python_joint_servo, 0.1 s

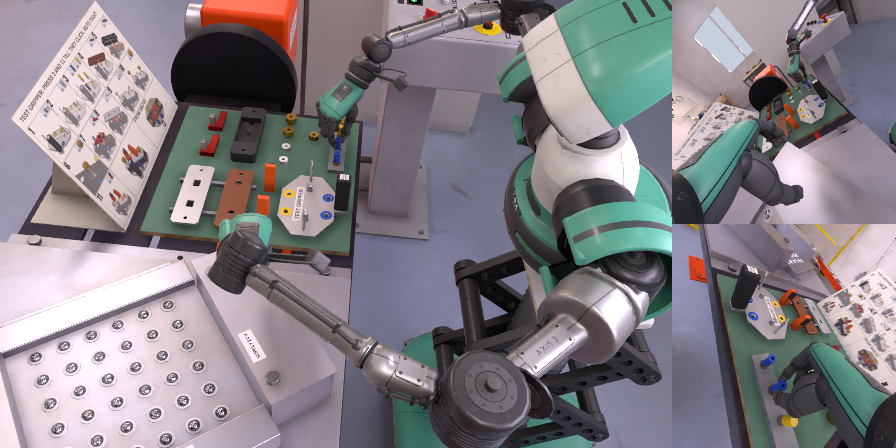R joints 71 97 -74 117 106 -43 -31, 435 -352 52, -1 0 -100, 75 66 0, 2, tips 15 33 124, 16 57 125, 6 43 71, -10 40 62, -21 39 56. L joints 100 48 -84 81 130 -68 -60, 560 117 178, 1 -21 -98, -4 98 -21, 67, tips 15 -6 125, 24 -88 126, 6 -88 125, -10 -40 66, -21 -39 59. Torso joints 200. Base. Camera 480 752 951, -4 -68 -73, -100 -2 7
right.servo_j([1.244, 1.697, -1.296, 2.034, 1.847, -0.757, -0.536])
right.gripper.move(0.002)
right.move_thumb(0.015, 0.033, 0.124)
right.move_index(0.016, 0.057, 0.125)
right.move_middle(0.006, 0.043, 0.071)
right.move_ring(-0.010, 0.040, 0.062)
right.move_little(-0.021, 0.039, 0.056)
left.servo_j([1.743, 0.829, -1.462, 1.419, 2.268, -1.180, -1.051])
left.gripper.move(0.067)
left.move_thumb(0.015, -0.006, 0.125)
left.move_index(0.024, -0.088, 0.126)
left.move_middle(0.006, -0.088, 0.125)
left.move_ring(-0.010, -0.040, 0.066)
left.move_little(-0.021, -0.039, 0.059)
torso.move(0.200)
base.move(0.000, 0.000, 0.000)

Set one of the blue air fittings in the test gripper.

right.servo_j([1.254, 1.705, -1.279, 2.042, 1.853, -0.779, -0.527])
right.gripper.move(0.000)
right.move_thumb(0.016, 0.048, 0.119)
right.move_index(0.018, 0.044, 0.120)
right.move_middle(0.006, 0.043, 0.069)
right.move_ring(-0.010, 0.040, 0.060)
right.move_little(-0.020, 0.039, 0.054)
left.servo_j([1.743, 0.830, -1.462, 1.420, 2.268, -1.180, -1.051])
left.gripper.move(0.068)
left.move_ring(-0.010, -0.040, 0.065)
